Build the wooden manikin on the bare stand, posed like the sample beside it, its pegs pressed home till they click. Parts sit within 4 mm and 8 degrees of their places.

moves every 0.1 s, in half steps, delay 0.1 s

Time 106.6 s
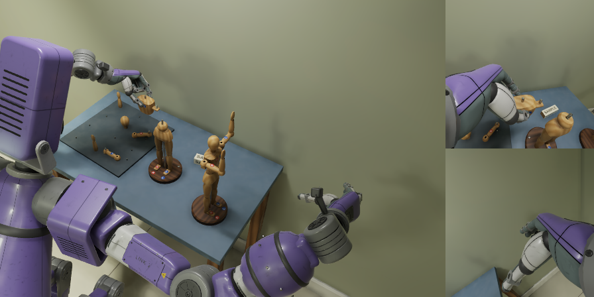C546 R573683397477557579596500527096t515488623i521606624m504606625r487607622e501700342 L450706504555577468450500413017t515476624i516433625m506456563r490458556e337686495

L529438429
L540456436e540456488
L549478445500498500500
L550496460
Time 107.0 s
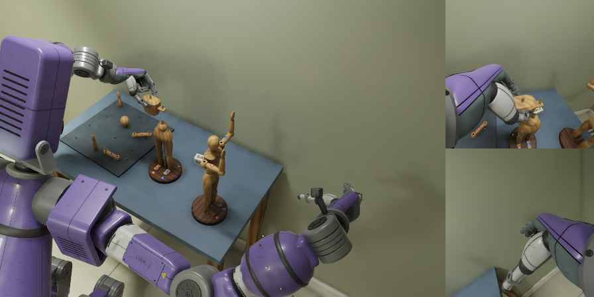C546 R573683397478557579596500527096t515488623i521606624m504606625r487607622e501700342 L457697492555577469450500413017t515476624i516433625m506456563r490458556e344679493

L543504471
L525504485
L507502496
hold
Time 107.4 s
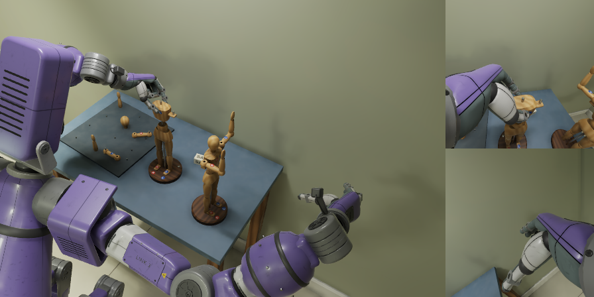C546 R573683397477557579596500527096t515488623i521606624m504606625r487607622e501700342 L465697486556577469451500413017t515476624i516433625m506456563r490458556e352676492

hold
L501500502498500501500
L501504504497500503500
L501510502
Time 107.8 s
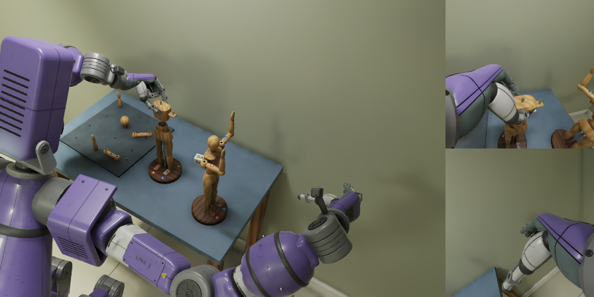C546 R573683397477557579596500527096t515488623i521606624m504606625r487607622e501700342 L465697487555577468451499413017t515476624i516433625m506456563r490458556e353677492

L500516500501500502500
L500518500
L500518500
L500518500
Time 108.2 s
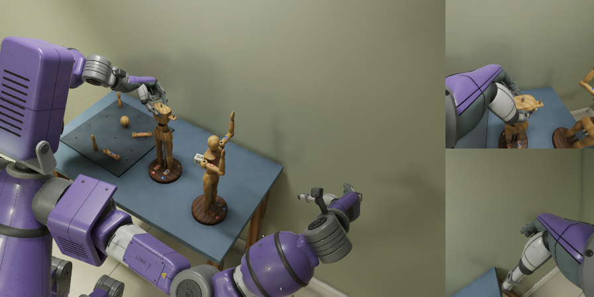C546 R573683397477557579596500527096t515488623i521606624m504606625r487607622e501700342 L465701487554578468451499413017t515476624i516433625m506456563r490458556e353678493

L500516500
L500510500
hold
hold
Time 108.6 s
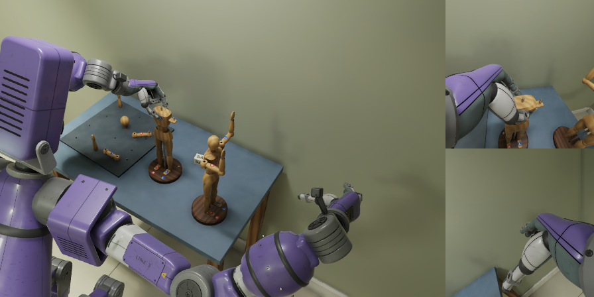C546 R573683397477557579596500527096t515488623i521606624m504606625r487607622e501700342 L465703487555578468451499413018t515477624i515432626m506456563r490458556e353679493

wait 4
L500502500t501493499i500507499
Lt500499500i500501500
Lt500501500i500499500
Lt500502500i501499500
Lt500502500i500498500
Lt500502500i500497500
Lt500506500i500492500m500501504r500501503
Lt500505500i500493500m500500506r500501505
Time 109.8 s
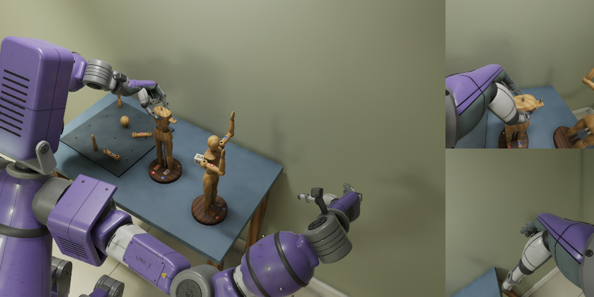C546 R573683397477557579596500527096t515488623i521606624m504606625r487607622e501700342 L465704487554578468451499413022t515479624i516430626m506456563r490458556e353679493

Lm500500506r500501505
Lm500500506r500501506
Lm500500505
Lm500500504r500501503
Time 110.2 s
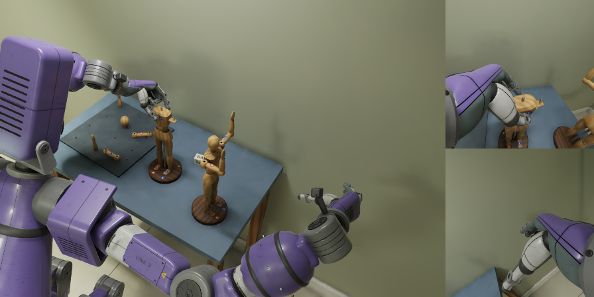C546 R573683397477557579596500527096t515488623i521606624m504606625r487607622e501700342 L465703487554578468451499413029t515484624i516423626m506456571r490459564e353679493

hold
Lr500500501
L499488496501500504500t500505500i500495500
L497464491506500511500t500507500i500493500e509460484
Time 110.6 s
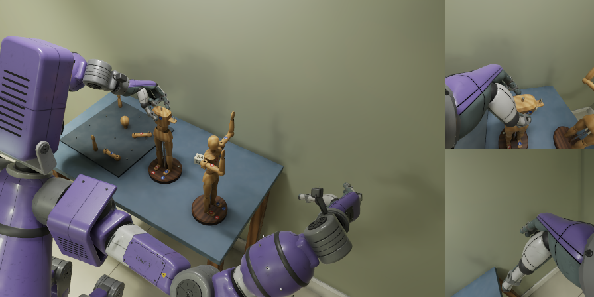C546 R573683397477557579596500527096t515488623i521606624m504606625r487607622e501700342 L465703487554578468451498413030t515484624i516423626m506456574r490460566e353679493

L494446483510500516500
L492440477513500519500e528458478
L491452473517500524500e535466478
L490482472518500528500e534466476
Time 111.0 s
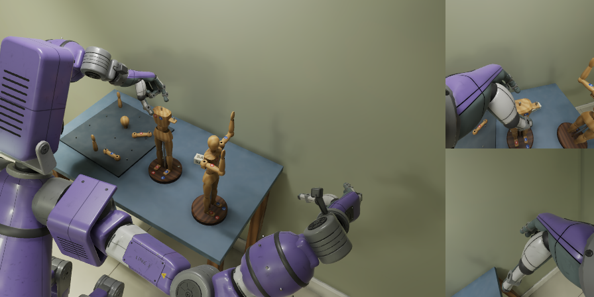C546 R573683397478557579596500527096t515488623i521606624m504606625r487607622e501700342 L463692482542588476451499413040t515491624i516416626m506456574r490460566e358669488

L491504473515500526500
L493516479513500521500
L496516487509502514500e519498494
hold
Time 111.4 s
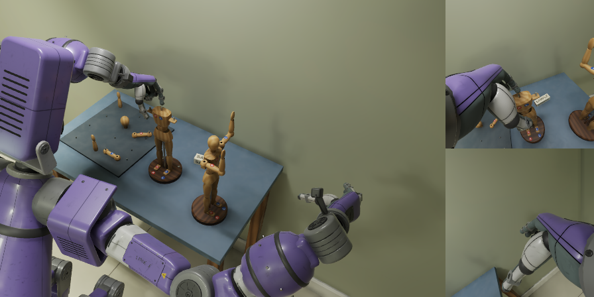C546 R573683397477557579596500527096t515488623i521606624m504606625r487607622e501700342 L461694478528595484451500413040t515491624i516416626m506456574r490460566e363665485

hold
L500500500
hold
L500502500
L501506502500498500500
L499510503
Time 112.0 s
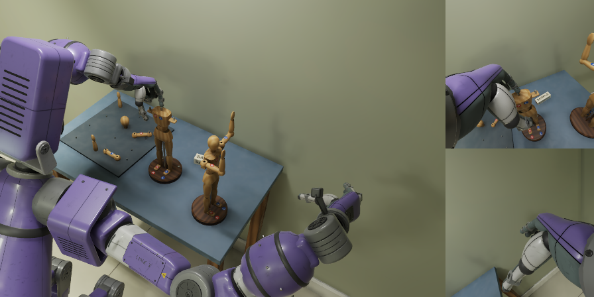C546 R573683397477557579596500527096t515488623i521606624m504606625r487607622e501700342 L461695478527595485451500413040t515491624i516416626m506456574r490460566e364666485

L498516501
L498518501
L498522501i499500500
L500524500
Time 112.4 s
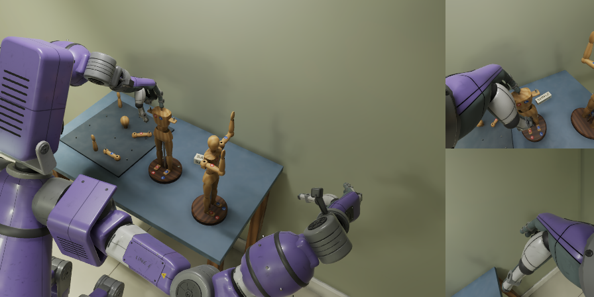C546 R573683397477557579596500527096t515488623i521606624m504606625r487607622e501700342 L460696478528595485452501413040t515491624i516415626m506456574r490460566e364667486

hold
Li498500500
hold
Li497500500
L500510500
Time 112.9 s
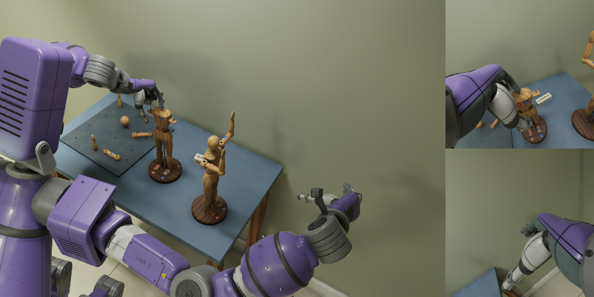C546 R573683397477557579596500527096t515488623i521606624m504606625r487607622e501700342 L460697478529595487451503413040t515491624i516416625m506456574r490460566e363667486

L500492500
L488484508i497501500
L468484519
L448502526498496501500t500495500i501506500e458520520
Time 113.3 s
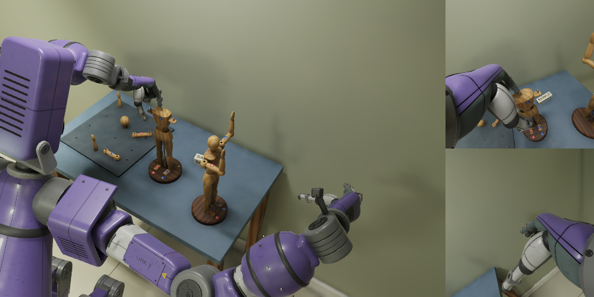C546 R573683397477557579596500527096t515488623i521606624m504606625r487607622e501700342 L457694480527595485451500413040t515491624i513416625m506456574r490460566e361667486

L438526527498488501500t500489500i502511500e455542530
L434554524500482500500t500489500i502511500e449548530
L435574520500476500500t500491500i501505500e448538522
L434586518500472500500t500498500i501503500
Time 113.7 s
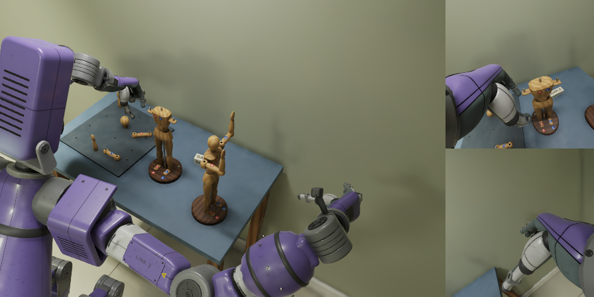C546 R573683397477557579596500527096t515488623i521606624m504606625r487607622e501700342 L446702485529595488460500408025t515481624i515426625m506456574r490460566e353673491

L434588516501470502500t500498500i500502500
L434588516501472502500i500504500
L436588515500472500500i500501500
L434590518498472501500t500496499i500504499e460538507
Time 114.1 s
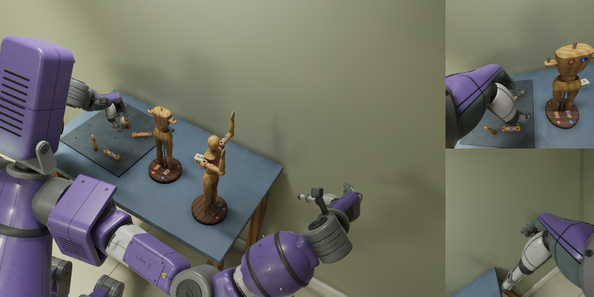C546 R573683397477557579596500527096t515488623i521606624m504606625r487607622e501700342 L431721488531595494480501402021t515479624i515429625m506456574r490460566e343681494

L436588517499472503500t500499500i500499500e463526504
L436588515501472502500e465526501
L436586515501472502500
L443576513500476500500
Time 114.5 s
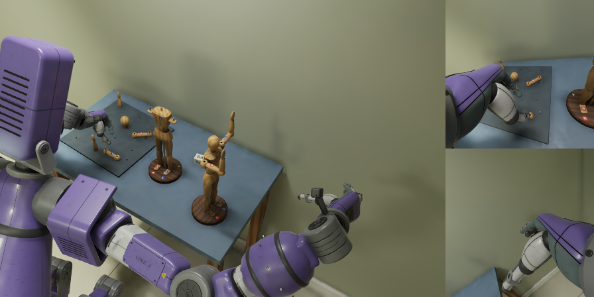C546 R573683397477557579596500527096t515488623i521606624m504606625r487607622e501700342 L418740492531595501501500400020t515477624i515429625m506456574r490460566e334689495

L455562511500480500500
L471540508501488502500
L489518504501494502500
hold
